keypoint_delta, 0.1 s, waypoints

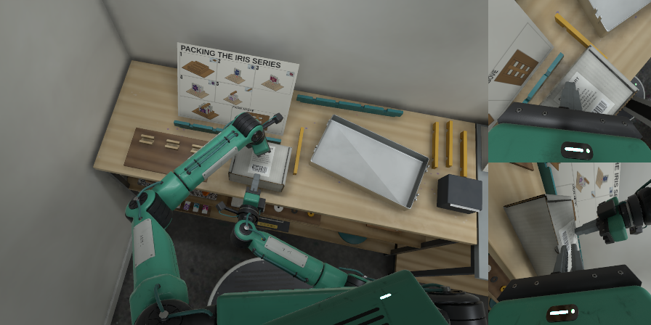R 59 1149 339, 21 30 93, 7 -95 29, 8. L 92 1156 463, 33 94 10, 30 0 -95, 0. Base. Camera 1270, 1 94 33, 100 -2 0

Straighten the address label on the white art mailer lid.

R495509480499501501500492503 L500502500502500496499500505 B501500500
